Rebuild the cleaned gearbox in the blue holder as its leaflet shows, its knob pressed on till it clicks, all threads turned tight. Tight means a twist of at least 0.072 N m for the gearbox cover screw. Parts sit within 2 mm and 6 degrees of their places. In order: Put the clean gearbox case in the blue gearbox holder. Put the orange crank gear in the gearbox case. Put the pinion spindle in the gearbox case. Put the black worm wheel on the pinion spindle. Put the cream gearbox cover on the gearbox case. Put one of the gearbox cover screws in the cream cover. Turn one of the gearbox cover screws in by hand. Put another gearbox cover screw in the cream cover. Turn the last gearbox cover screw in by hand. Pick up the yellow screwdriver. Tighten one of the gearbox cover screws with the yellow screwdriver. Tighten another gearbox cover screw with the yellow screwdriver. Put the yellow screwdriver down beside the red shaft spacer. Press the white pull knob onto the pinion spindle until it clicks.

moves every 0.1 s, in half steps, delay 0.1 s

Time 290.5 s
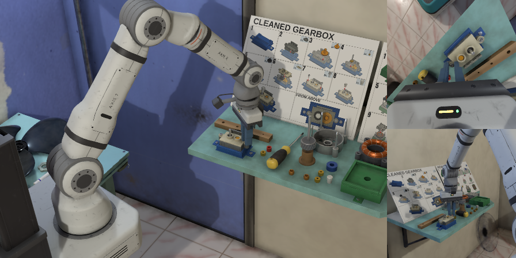C536 R523769607500600500466500594013e462651569

hold
R500500500
hold
hold
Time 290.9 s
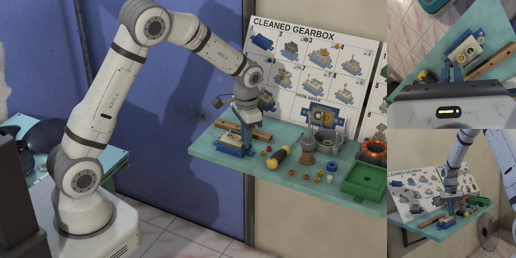C536 R522769607500600500466500594008e462651569

hold
R500500500500546500500
R500500500500592500500
R500500500500616500500
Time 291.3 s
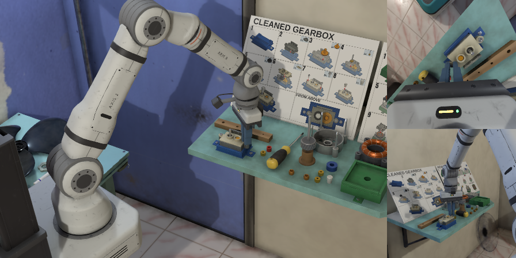C536 R522769607500600500477500597008e462651569

R500500500498616499500
R500500500498616499500
R500500500498616499500
R500500500500618500500
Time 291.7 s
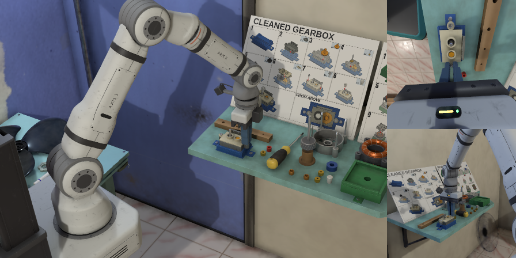C536 R522769607500600500556500583008e462651569

R500500500500618500500
R500500500500616500500
R498500499499616502500
R498500499499616502500
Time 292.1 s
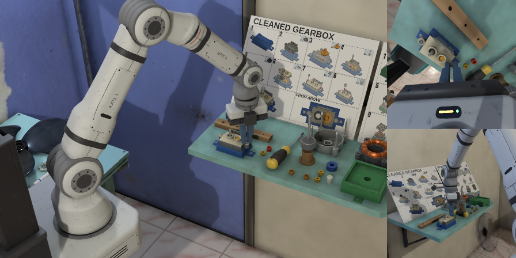C536 R523769607501600500599499514008e462651569

R500500500500618500500
R500500500500618500500
R500500500500616500500
R500500500500616500500
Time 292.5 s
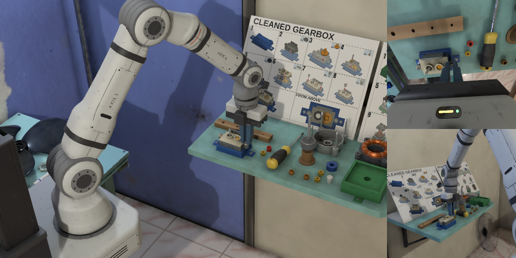C536 R522769607500600500577500436008e462651569

R500500500500616500500
R500500500499618502500
R500500500499618502500
R500500500498616499500
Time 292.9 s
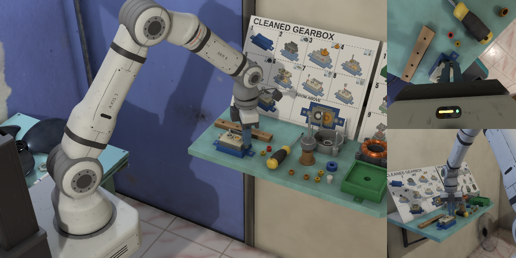C536 R522769607500600500505500400008e462651569

R500500500498616499500
R500500500500616500500
R500500500500618500500
R500500500500618500500
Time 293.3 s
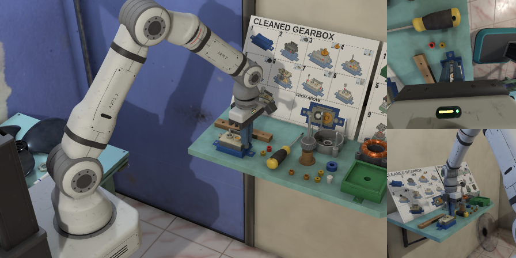C536 R522769607500600500429500429008e462651569

R500500500500616500500
R500500500500616500500
R500500500498616499500
R500500500497616501500
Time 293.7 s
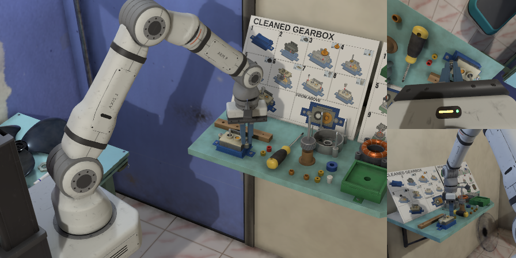C536 R522769607500600500400500505008e462651569

R500500500500610500510
R500500500500572500506
hold
R500500500500504500500
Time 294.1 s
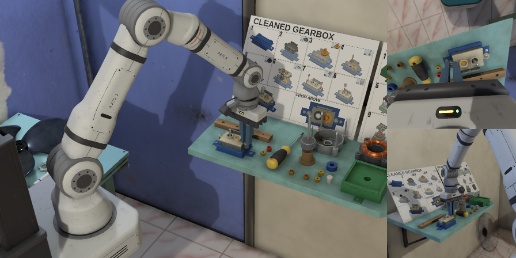C536 R522769607500600500428500569008e462651569

hold
hold
hold
hold
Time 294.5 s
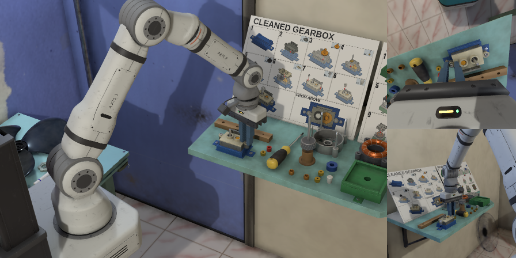C536 R522769607500600500429500571014e462651569

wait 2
R501488498
R505474496498498499527
R521466480496494495500
R540468463492488491500
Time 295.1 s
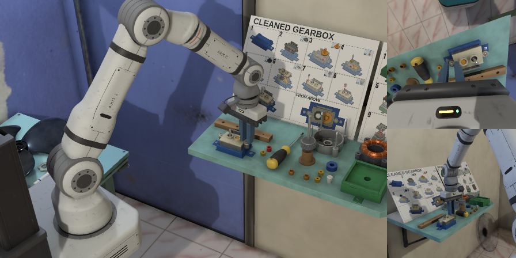C536 R523767606500600500429500570014e461650568

R556478447487484486500
R563490442486482485500
R558506448487484486500
R544518459491488488500
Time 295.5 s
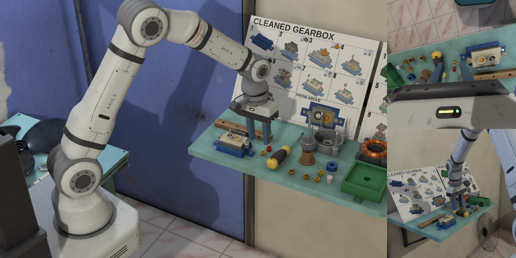C536 R535762595510599492422513561041e463650564

R525522477495492493500
R508522491
R501514498
hold
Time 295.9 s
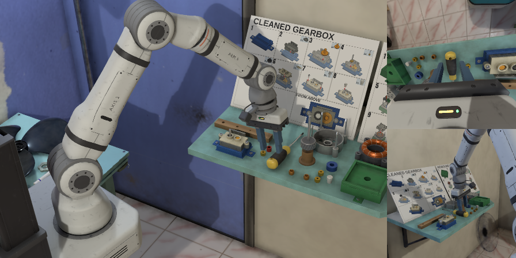C536 R539766591515598489420518557041e465652564

hold
hold
hold
R501506498
R504514498
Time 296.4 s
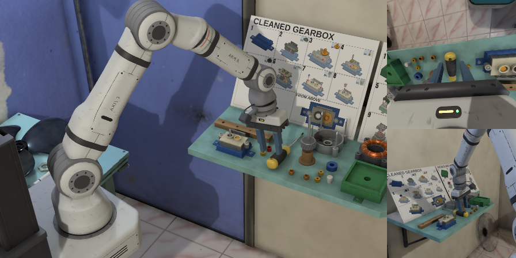C536 R539767591515598489420519557041e465652565

R506526494
R507534495
R506536494
R505532496
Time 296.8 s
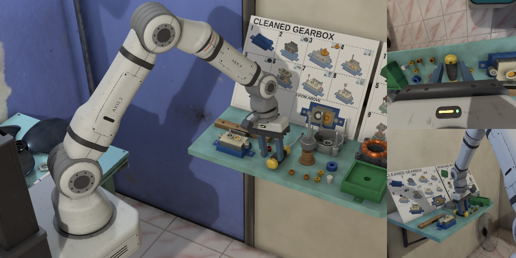C536 R541772590515598489420518557041e468654565

R502524497
R503516499
hold
R501502498
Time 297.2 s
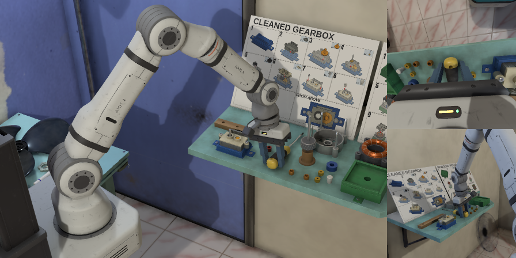C536 R541777590515598489420518557041e471657566

R498500499498500499460
R498500499
hold
hold
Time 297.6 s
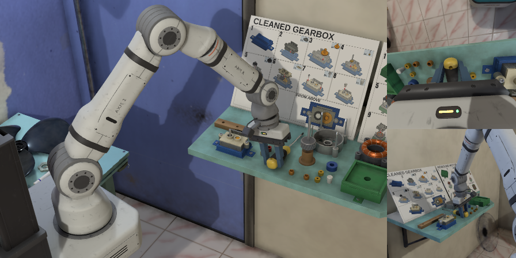C536 R541777590515598488420519556032e471657566

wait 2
R500498500501502498497
hold
R499490502500500500500
R498482503500498500509
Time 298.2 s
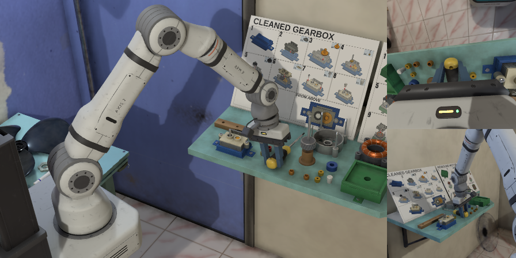C536 R541777590516598489420520557031e471656566

R498466508502500501509
R498454512502500501509
R500446516500500500509
R501444519
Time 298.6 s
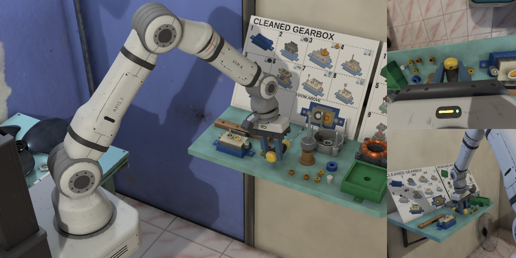C536 R541771591515598489420519557032e468654566

R505444524504500498500
R507446527508498493509
R510448531516496488500
R511448534520496486500
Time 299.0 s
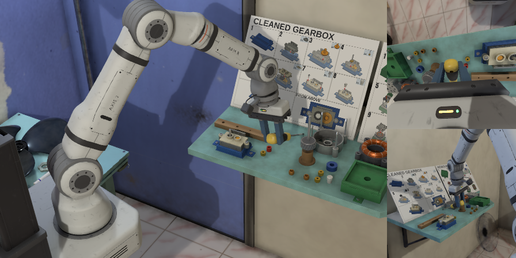C536 R542760596517598491420519557032e463651565

R516448537522494485500
R518454538521494484500
R517462535516496488500
R513470530511498493500
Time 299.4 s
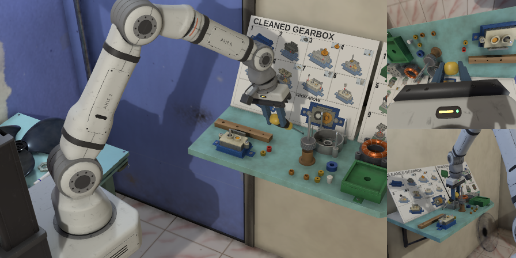C536 R544749603527596506420519557032e458647562

R512478523507500495500
R508486514
R503492506
hold
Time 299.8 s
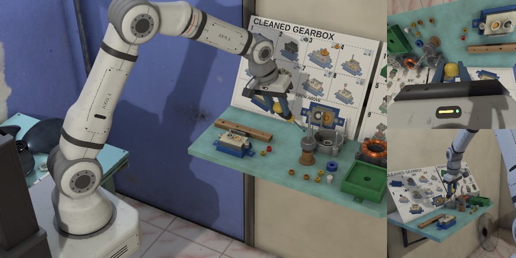C536 R547745608531594512420519557032e457646562

hold
hold
R500500500500500500490
hold
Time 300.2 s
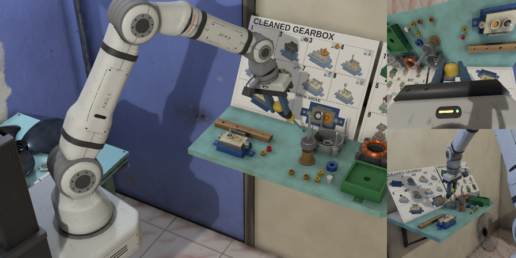C536 R547744609531594512420519557032e457646562

hold
hold
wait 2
R501486498500498500500
R503472495500494500500
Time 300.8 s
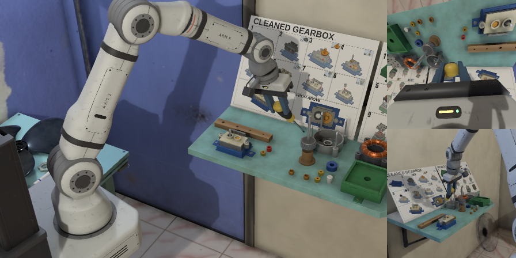C536 R547744609531594512420519557031e457646562

R516462479496470502500
R532462465494442506500
R549466459491420508500
R557468466489408507500
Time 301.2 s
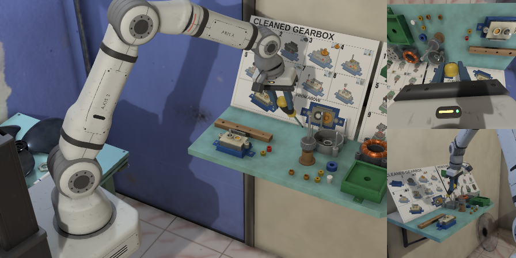C536 R551737604524596516407518532031e460647558

R558470480487402502500
R554472494487400499500
R545474510488400498500
R538476522486400497500
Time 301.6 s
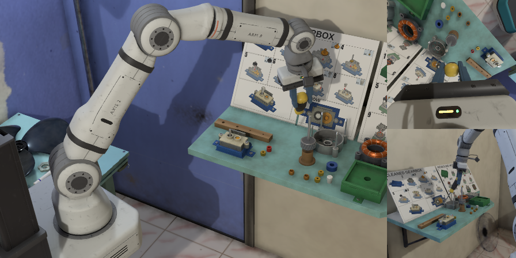C536 R561732600511598518405516472031e470654559

R527478534488400493500
R515478543489400491500
R500478548493400489500
R489478551494402487500
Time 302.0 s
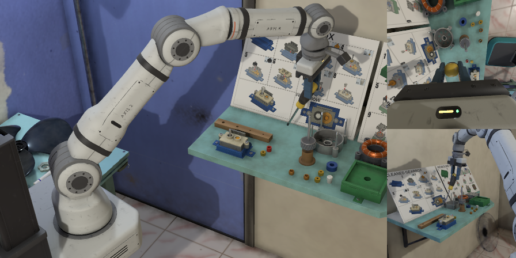C536 R567727606503599513448513415031e480663564

R474480550496402486500
R460480546496400486500
R449482540499400486500
R441482535501402487500
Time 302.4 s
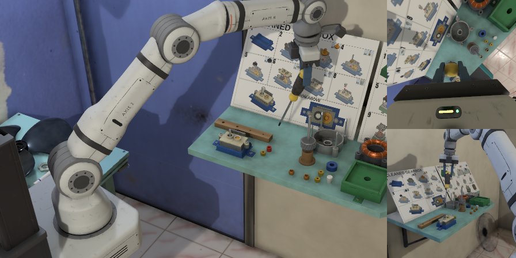C536 R563723617503599511517511402031e477663569

R433482524505402487500
R427484516507400488500
R425484503509400489500
R424486496509400492500
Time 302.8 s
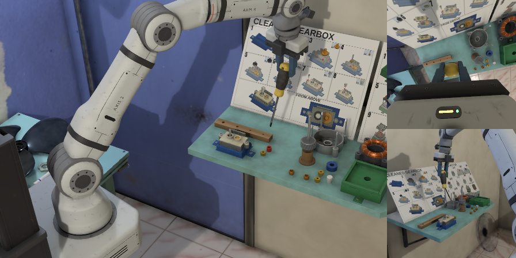C536 R549720622504599516578507438031e467654568

R426488485513402494500
R431488476514402496500
R436488468515400497500
R442492464514400499500
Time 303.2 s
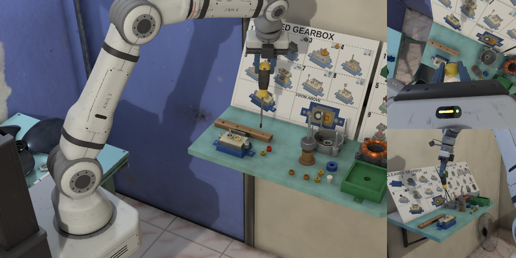C536 R534717620495597524600505503031e457646562

R451496460513402501500
R460498461511406504500
R472500465510418506500
R479506472509432505500
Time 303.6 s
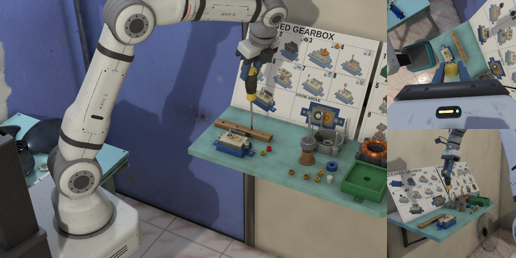C536 R523716612477594523574502567031e455644558

R487512483505456503500
R493516492502480501500
R499512497499494502500
hold
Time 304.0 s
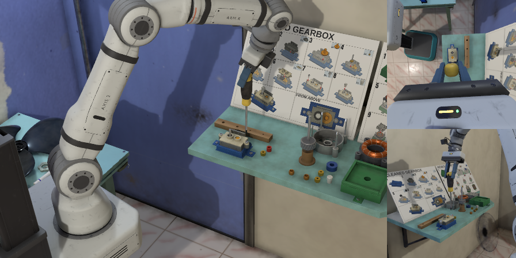C536 R520719608467593518547500588031e458646559

hold
hold
hold
R501502498
R504504498
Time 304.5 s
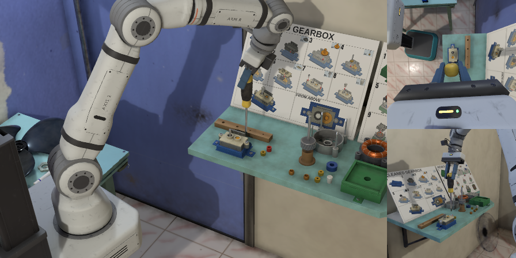C536 R521719608467593517547501588031e458646559

R505508496
R506508497
R505508496
R504508498
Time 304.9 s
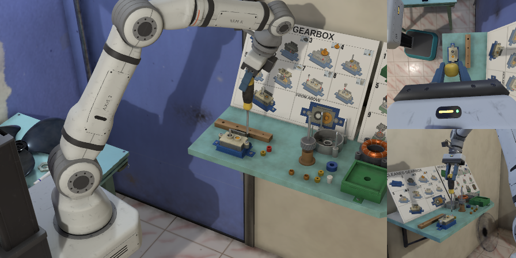C536 R522721607467593517547501588031e459647559

R498508499
R496508502
R496506502
R496508502
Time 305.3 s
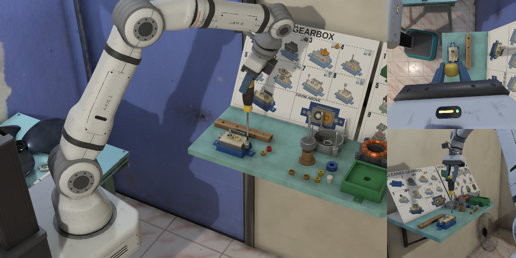C536 R521723607467593517547501588031e459647559

R496508502
R496508502
R497508501
R497508501
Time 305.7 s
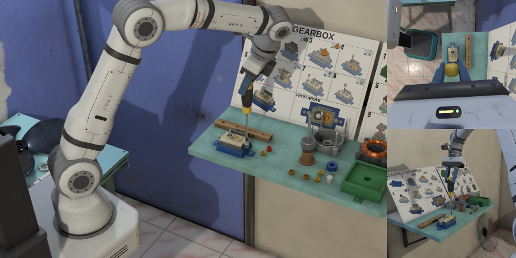C536 R521725608467593517547501588031e459647560

R500498500
R500498500
hold
hold
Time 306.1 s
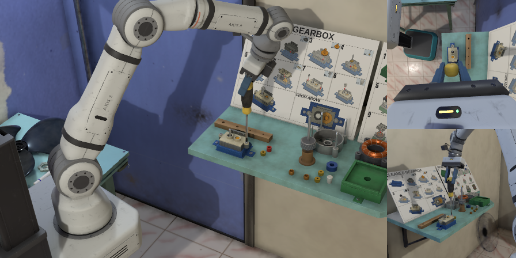C536 R521725608467593517547501588031e459647560

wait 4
R501500498500502500500
R500500500500510500500
R500500500500518500500
R499500502500528500500
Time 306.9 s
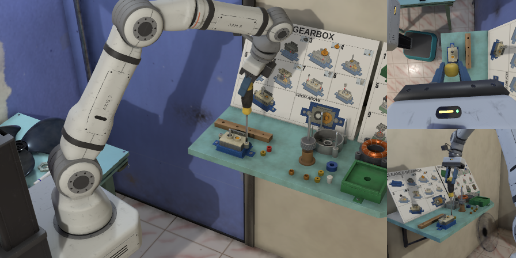C536 R521725608468593518551501586031e459647559

R501500503500536500500
R501500503500540500500
R501500503500540500500
R502500504500540500500
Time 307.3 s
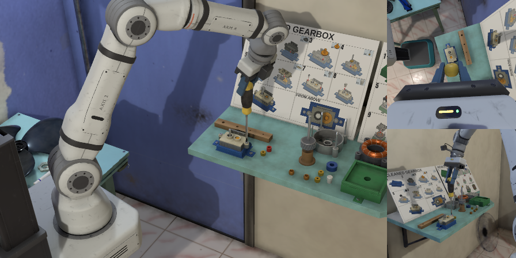C536 R521725608475593527574500568031e455644556

R503500502500540500500
R503500502500542500500
R502500501500542500500
R502500501500540500500
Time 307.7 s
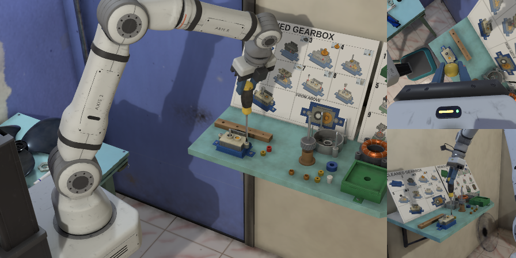C536 R522725608483593533589500546031e452642555

R503502502500540500500
R504502500499540502500
R504502500500540500500
R503500499500542500500
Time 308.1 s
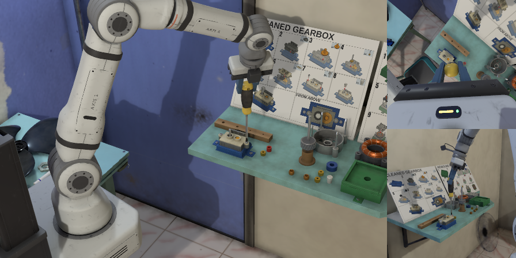C536 R522725609494593537599501515031e446640552

R502500501498542499500
R502502501497540501500
R503500499499540502500
R504500498500540500500
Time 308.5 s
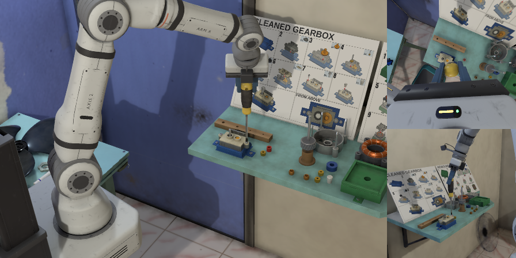C536 R523725609504593537599500489031e442638551

R503500499500540500500
R503500499498540499500
R503502499500542500500
R504502498500542500500
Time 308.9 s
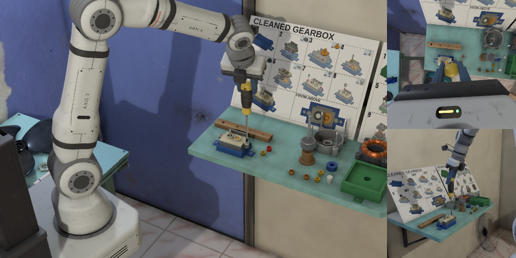C536 R523725609514593534592500461031e438637550

R502504497500540500500
R504502498499540502500
R501502498499540502500
R501502498497542501500
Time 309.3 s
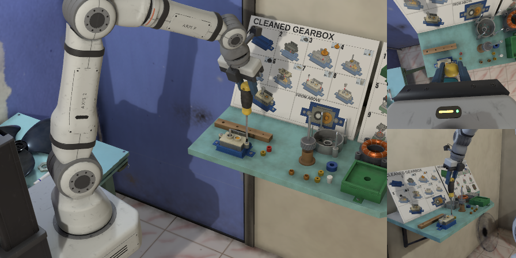C536 R524725608524593529577501436031e435636550

R501502498500542500500
R502502497499540502500
R502502497499540502500
R502502497499542502500
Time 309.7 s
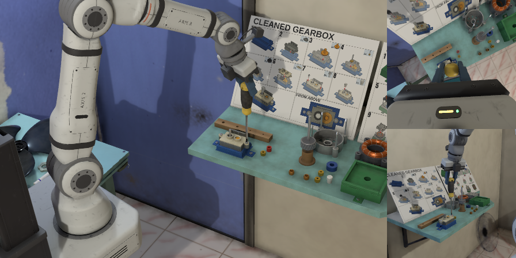C536 R524725608531593521555500416031e433636551

R499502497500542500500
R500502496500540500500
R499502497500540500500
R502502497499542502500
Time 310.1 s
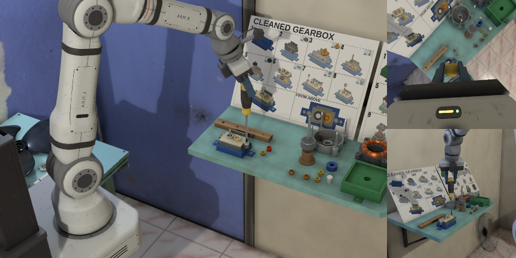C536 R525725607536593511528500404031e433636552

R502502497499542502500
R500502496499540502500
R498502496500540500500
R498502496500542500500
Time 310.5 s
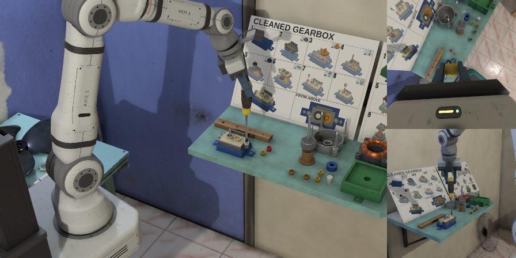C536 R525725606537593500499501400031e434636554

R499502497499542502500
R499502497499542502500
R499502497500540500500
R498502496500540500500
